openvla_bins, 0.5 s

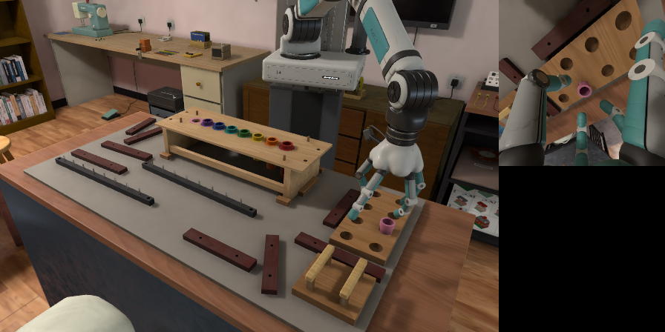R 303 76 796, 0 86 51, 82 29 -49, 64, tips 0 -40 146, 111 -36 131, 24 32 147, -24 33 146, -113 -37 129. Base. Camera 571, 0 -87 -50

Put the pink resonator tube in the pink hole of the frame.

135 135 124 128 128 128 104 128 128 128 128 128 128 128 128 128 128 128 128 128 128 128 128 128 128
